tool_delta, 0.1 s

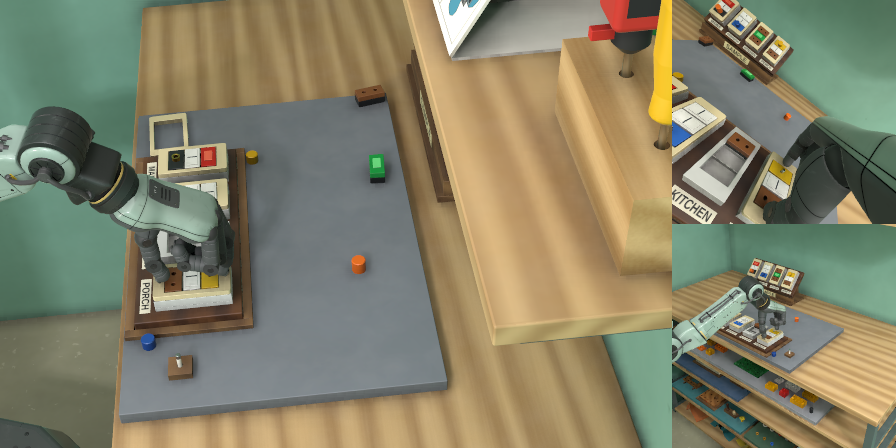R -233 990 1000, 0 100 0, 100 0 10, 37, tips 19 17 149, 19 94 150, 8 52 89, -13 49 80. Camera 1071, -3 68 73, 100 5 0

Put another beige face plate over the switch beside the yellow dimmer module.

R518520486499498487487t501510499i502489499m500500496r500500496
